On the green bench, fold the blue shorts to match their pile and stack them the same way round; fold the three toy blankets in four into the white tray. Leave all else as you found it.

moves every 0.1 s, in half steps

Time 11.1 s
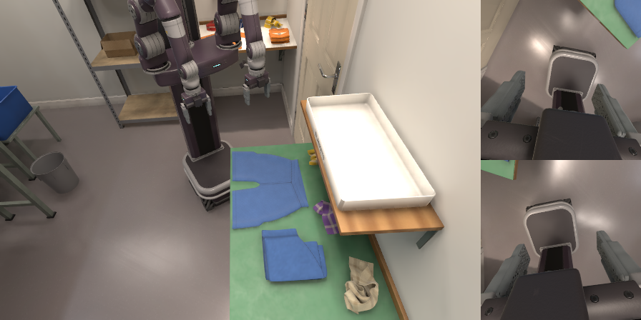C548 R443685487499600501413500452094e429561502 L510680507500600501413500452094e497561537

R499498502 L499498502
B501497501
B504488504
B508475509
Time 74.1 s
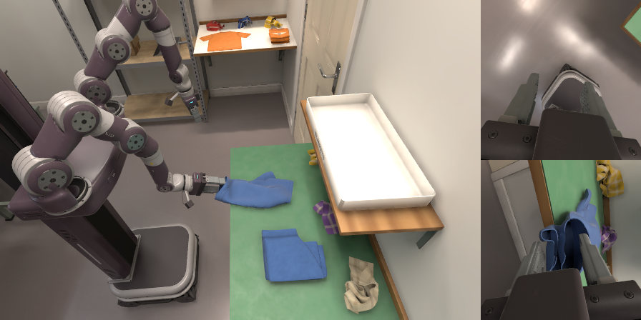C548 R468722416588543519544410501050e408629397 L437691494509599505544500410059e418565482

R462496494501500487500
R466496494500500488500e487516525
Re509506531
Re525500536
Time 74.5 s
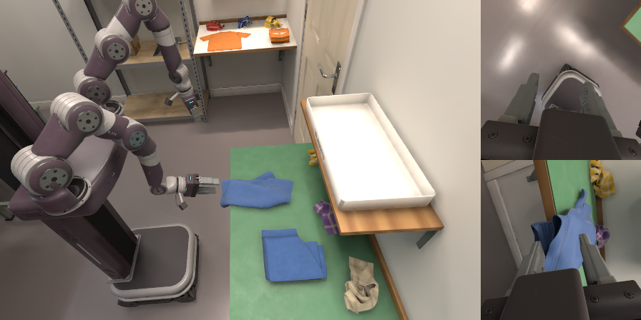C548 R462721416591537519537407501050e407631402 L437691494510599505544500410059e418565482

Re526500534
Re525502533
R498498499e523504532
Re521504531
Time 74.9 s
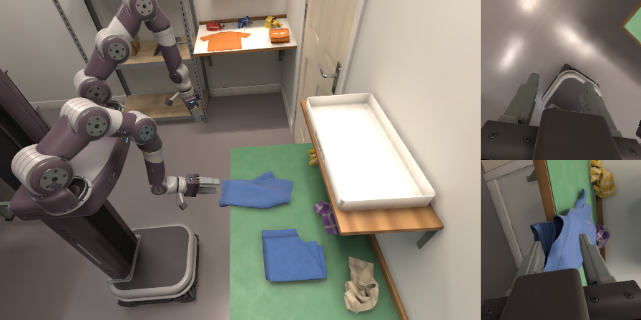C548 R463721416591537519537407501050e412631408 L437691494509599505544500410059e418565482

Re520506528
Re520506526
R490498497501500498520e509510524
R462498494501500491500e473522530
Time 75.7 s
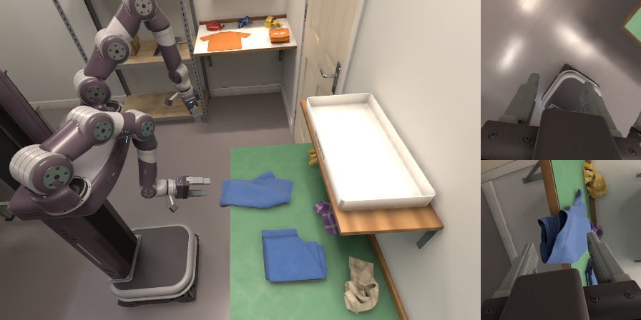C548 R454720415593530519531405500070e408636418 L437691494510599505544500410059e418565482

hold
R499500497
hold
hold
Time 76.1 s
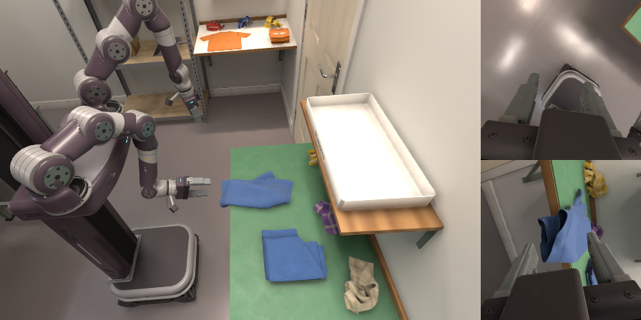C548 R454721414593530519531405501070e408637418 L437691494509599505544500410059e418565482

hold
hold
hold
R511512490499500497508
R522524483501500494516
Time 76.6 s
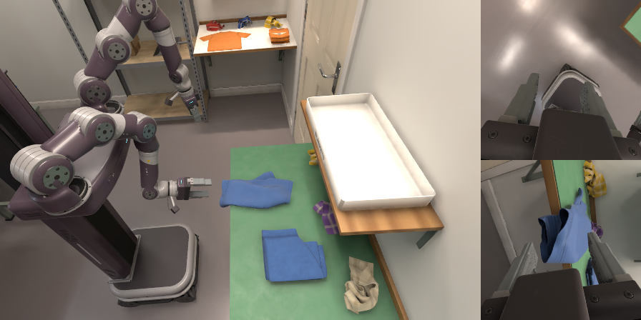C548 R455722413594529519530405501085e409638417 L437691494509599505544500410059e418565482

R529530478501500494500
R530528481500500493508
R531524486500500493500
R533520492500500493500
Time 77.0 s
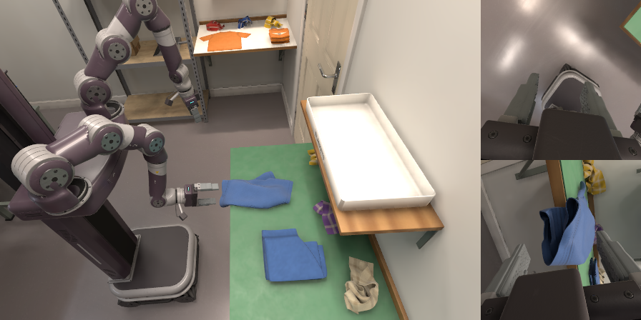C548 R461728411595525519525403500094e414646411 L437691494509599505544500410059e418565482

R535516495500500488500
R538512499500500484500
R541508501501500482500
R539506500500500484500
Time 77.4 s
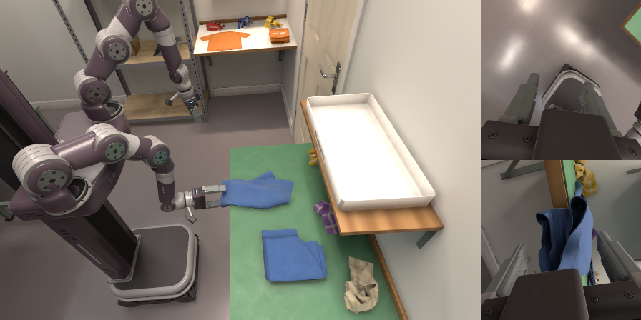C548 R470731411597515519515401500094e418654404 L437691494509599505544500410059e418565482

R523502500500500488500
R509500501
R500498500
hold
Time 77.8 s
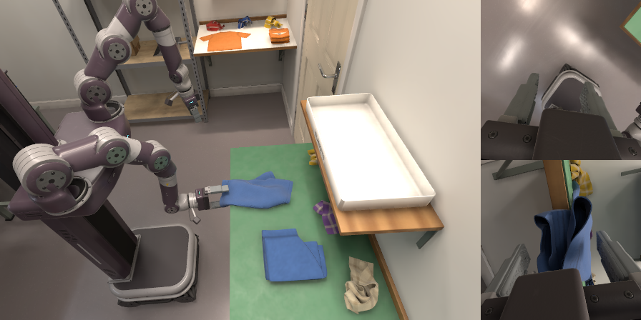C548 R473732411598510519510401500094e418657402 L437691494509599505544500410059e418565483

R497496498500500500487
R498492496
R499488495500500500473
R500486493
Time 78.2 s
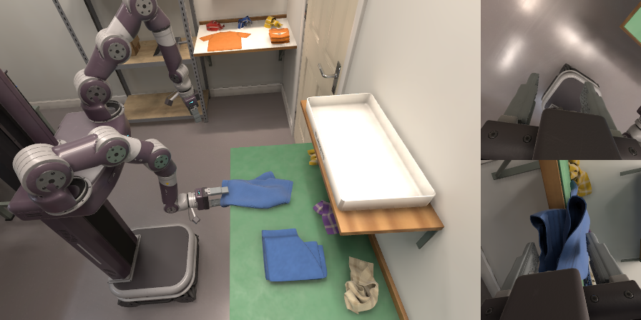C548 R473730410598510519510401500067e419656402 L437691494509599505544500410059e418565482

R497486493500500500487
R496486495
R499486497500500500487
R499486497
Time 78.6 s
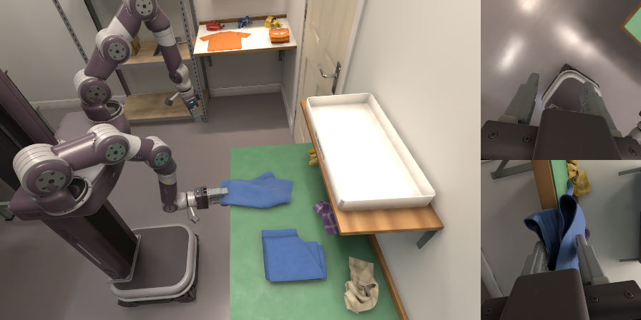C548 R473728410598511519511401501041e420654403 L437691494509599505544500410059e418565482

R499484497501500498490
R497484498501500498490
R497486498500500500490
R498488499500500500490
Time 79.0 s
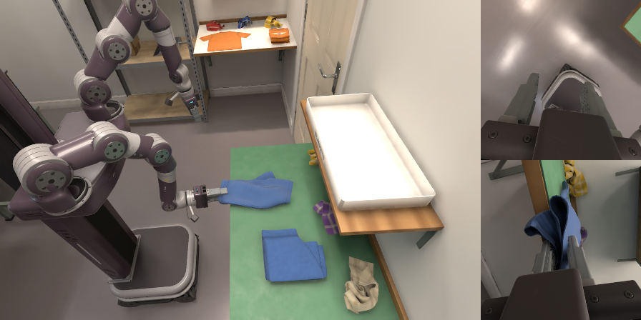C548 R473725409598510519510401500021e420651403 L437691494509599505544500410059e418565482

R498490499500500500490
R498494499500500500490
hold
hold
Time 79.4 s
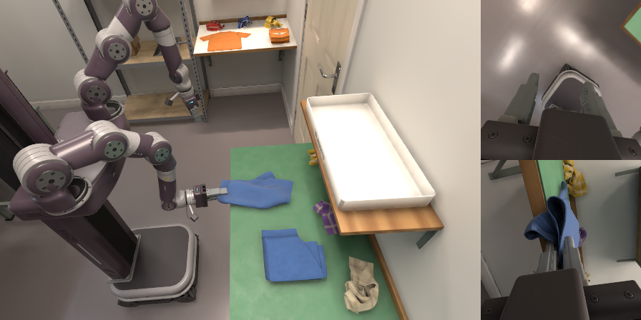C548 R473724410598511519511401501012e421650404 L437691494509599505544500410059e418565482

R499498497501500498494
R498498499501500498494
R498498499
hold
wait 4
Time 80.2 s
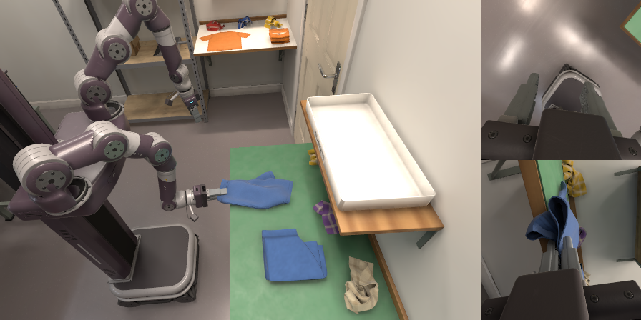C548 R473724410598510519510401500008e421650404 L437691494509599505544500410059e418565482

R511478497501496514500
R524460495503492527500
R531448495503492534500
R528448496503492534500
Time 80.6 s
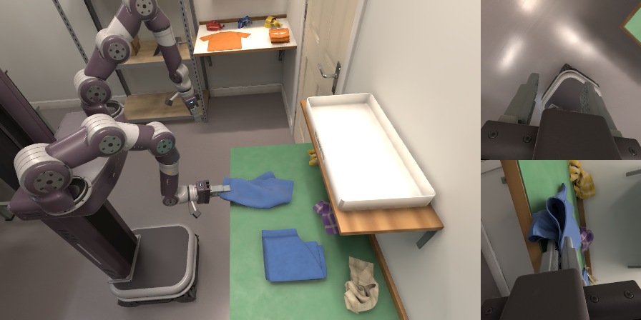C548 R476719409595522522522403500008e429636402 L437691494509599505544500410059e418565483

R525448496503492534500
R524446495502492536500
R522446494502492536500
R520444493505492535500
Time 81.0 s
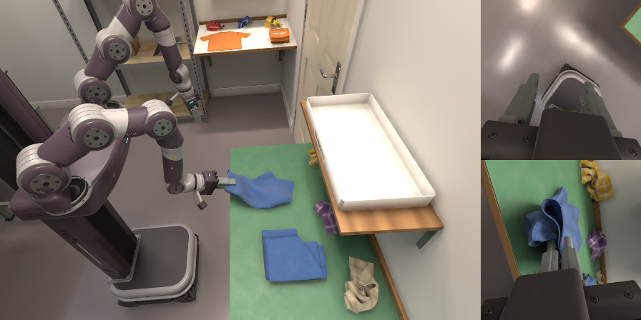C548 R481707409584547528549413500008e436611394 L437691494509599505544500410059e418565483

R520444493503496534500
R520442493503502534500
R518438492501508533500
R518434492500512535500
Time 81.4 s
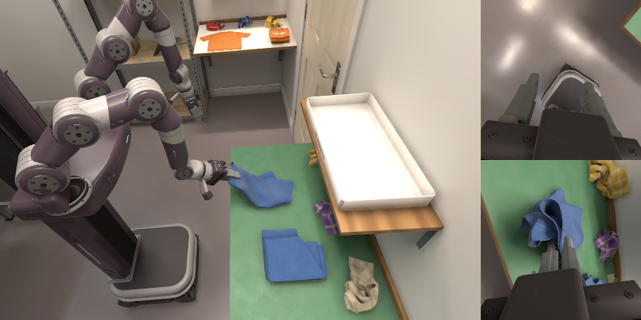C548 R486696408571565529568427498008e436590387 L437691494509599505544500410059e418565483

R518434492500514535500
R518434492501516533500
R514434492501514533500
R511436493501514533500
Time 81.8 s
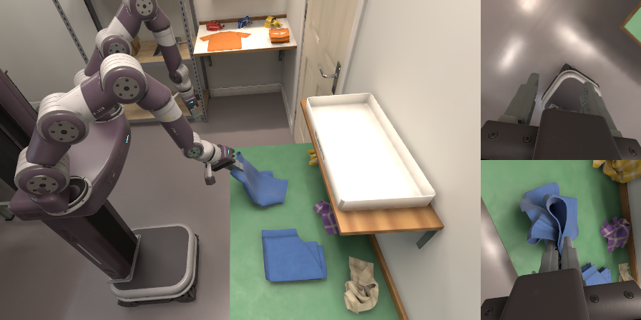C548 R489683407556580523583445490008e430573382 L437691494509599505544500410059e418565483

R504446493501514531500
R504456489497514524500e493468491
R501460491501514522500e497472493
R496458495505520519500e491474495
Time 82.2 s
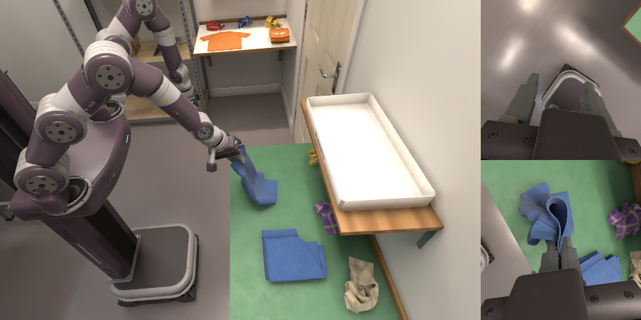C548 R490674405543588518590459482008e427566379 L437691494509599505544500410059e418565483

R492452493507528516500
R494452487506532513500
R493452484506534510500
R493454484506534513500
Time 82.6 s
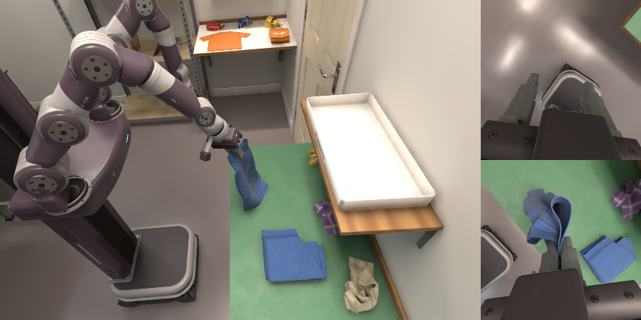C548 R489664403536592513587471460008e424560377 L437691494509599505544500410059e418565483

R492456486506532513500
R492458486506532513500
R491462483506532513500
R490466482506534513500
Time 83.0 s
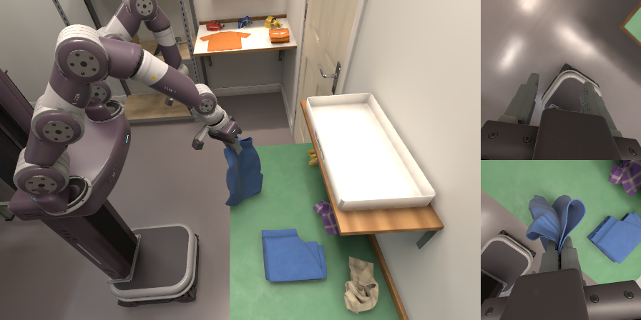C548 R488655401530595509578481440008e420556375 L437691494509599505544500410059e418565483

R490470482506534513500
R490472485506532510500
R491476483505532508500
R491480483506534506500
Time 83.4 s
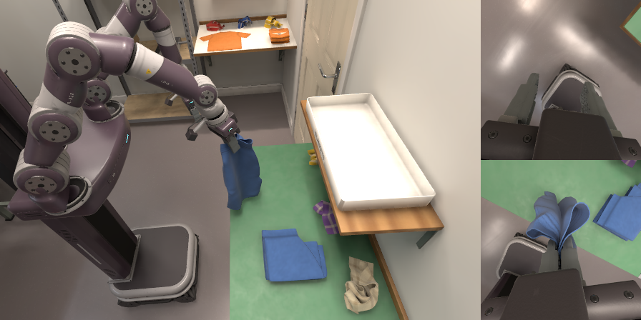C548 R486650398525597506562489422008e418554373 L437691494509599505544500410059e418565483

R491480483505536503500
R490480482506536501500
R489482479506536501500
R489484479506534501500
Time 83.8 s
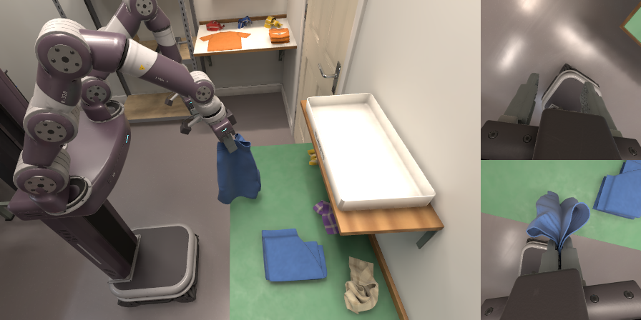C548 R485646394524597504540494409008e416552372 L437691494509599505544500410059e418565483

R489484479504534500500
R489486479504534500500
R489488479506536501500
R489492479506536501500
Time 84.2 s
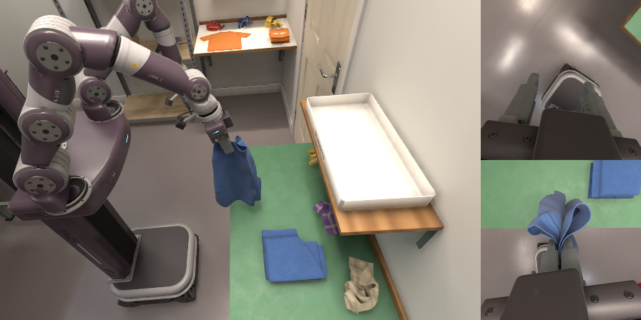C548 R483644390525597502516498401008e413550370 L437691494509599505544500410059e418565483

R488494481504530500500
R491496488503518499500
hold
hold
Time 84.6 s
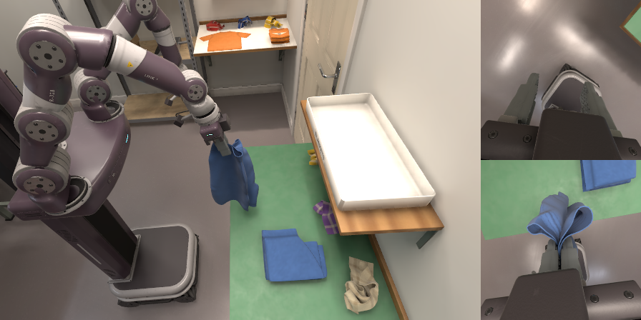C548 R482643388525597500501500400008e412549369 L437691494509599505544500410059e418565483

hold
hold
hold
hold
